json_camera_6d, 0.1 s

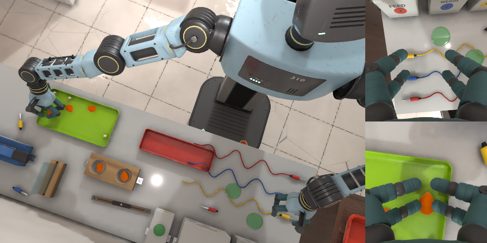R -517 -23 1140, -11 66 74, -98 -18 2, 10, tips 19 -13 108, 19 13 108, -19 15 109, -19 -14 109. L 334 296 954, -17 52 84, -91 -40 7, 53, tips 18 35 131, 19 -34 131, -19 -34 131, -19 35 131. Base. Camera 1136, 1 -20 -98
{"right": {"position": [-0.517, -0.023, 1.140], "rotation": [-0.152, 0.728, -0.668, -0.983, -0.184, 0.023], "gripper": 0.010, "thumb": [0.019, -0.013, 0.108], "index": [0.019, 0.013, 0.108], "middle": [-0.019, 0.015, 0.109], "ring": [-0.019, -0.014, 0.109]}, "left": {"position": [0.334, 0.296, 0.954], "rotation": [-0.372, 0.756, -0.539, -0.913, -0.402, 0.067], "gripper": 0.053, "thumb": [0.018, 0.035, 0.131], "index": [0.019, -0.034, 0.131], "middle": [-0.019, -0.034, 0.131], "ring": [-0.019, 0.035, 0.131]}, "base": [0.000, 0.000, 0.000]}

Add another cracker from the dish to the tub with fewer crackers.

{"right": {"position": [-0.512, -0.028, 1.124], "rotation": [-0.154, 0.730, -0.665, -0.982, -0.186, 0.023], "gripper": 0.010, "thumb": [0.019, -0.013, 0.108], "index": [0.019, 0.013, 0.108], "middle": [-0.019, 0.012, 0.107], "ring": [-0.019, -0.013, 0.108]}, "left": {"position": [0.334, 0.297, 0.954], "rotation": [-0.372, 0.756, -0.539, -0.913, -0.403, 0.065], "gripper": 0.053, "thumb": [0.018, 0.035, 0.131], "index": [0.019, -0.035, 0.131], "middle": [-0.019, -0.034, 0.131], "ring": [-0.019, 0.035, 0.131]}, "base": [0.000, 0.000, 0.000]}
